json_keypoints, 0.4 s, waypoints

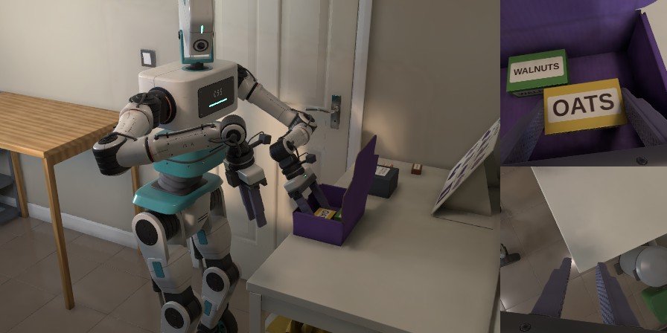R 484 -322 1021, 14 20 -97, 87 -49 2, 35. L 525 26 867, 59 4 -81, 6 -100 0, 98. Base. Camera 1112 -1402 1694, -47 79 -39, 86 52 0
{"right": {"points": [467.1, -346.8, 1137.6, 459.6, -308.8, 1020.7, 507.7, -335.6, 1021.9]}, "left": {"points": [455.1, 22.0, 963.8, 529.2, -32.6, 866.9, 521.7, 85.0, 866.6]}, "base": [0.0, 0.0, 0.000]}

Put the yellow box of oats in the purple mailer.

{"right": {"points": [467.0, -346.8, 1137.9, 459.6, -308.8, 1021.0, 507.7, -335.6, 1022.2]}, "left": {"points": [454.9, 22.0, 963.8, 529.5, -40.3, 867.0, 521.1, 92.2, 866.4]}}
